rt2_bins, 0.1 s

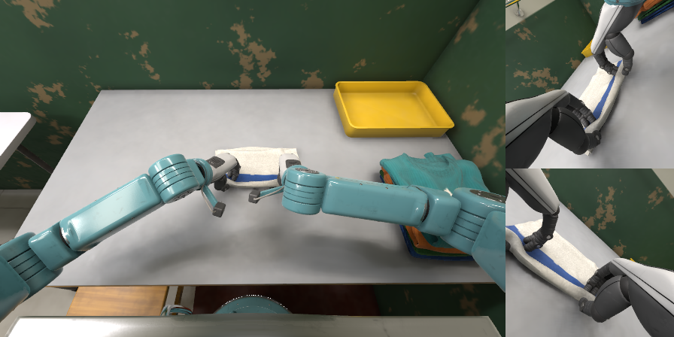R 459 -83 14, 10 -1 -100, 99 -10 10, 12, tips 17 37 121, 21 62 123, 4 67 124. L 457 65 15, 8 -5 -100, -87 48 -10, 17, tips 16 -35 122, 21 -65 124, 4 -69 124. Base. Head 0 56. Camera 154 0 532, 56 0 -83, 0 -100 0

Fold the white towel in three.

0 129 128 127 128 128 128 254 128 128 128 128 128 128 128 128 128 129 128 128 128 128 128 240 128 128 128 128 128 128 128 129 128 128 128 128 128 128
